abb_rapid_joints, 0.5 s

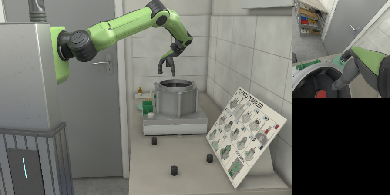R joints -44 125 68 58 86, 506 -461 1049, -4 2 -100, 62 78 0, 85, tips 15 -4 124, 24 95 125, 6 98 125, -10 40 66. Torso joints 700. Base. Camera -949 -632 1360, 94 19 -30, 19 -98 -2
MoveAbsJ [-43.6,124.8,68.5,58.2,86.3], vmax, fine, tool0;
g_MoveTo 85.5;
Set_thumb [14.9,-4.3,124.3];
Set_index [23.8,94.5,125.5];
Set_middle [6.2,97.8,125.5];
Set_ring [-9.9,40.4,65.6];
Set_torso [700.4];
Set_base [0.0,0.0,0.0];

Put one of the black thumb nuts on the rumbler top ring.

MoveAbsJ [-43.2,124.0,68.2,59.7,85.6], vmax, fine, tool0;
g_MoveTo 44.4;
Set_thumb [14.8,16.3,124.3];
Set_index [23.8,76.5,125.5];
Set_middle [6.2,79.2,125.5];
Set_ring [-9.6,41.0,65.1];
Set_base [-0.1,0.0,0.0];
